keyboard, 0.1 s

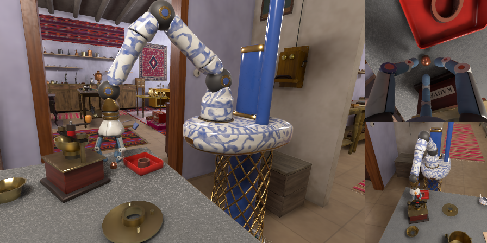R -255 303 696, 2 100 -1, -7 0 -100, 40, tips 0 -27 147, 24 14 147, -24 14 146. Base. Camera 1140, 1 22 98, 100 -4 0

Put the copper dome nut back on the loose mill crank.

> f7 x4 thumb 0 3 0 index -3 -2 0 middle 2 -1 1
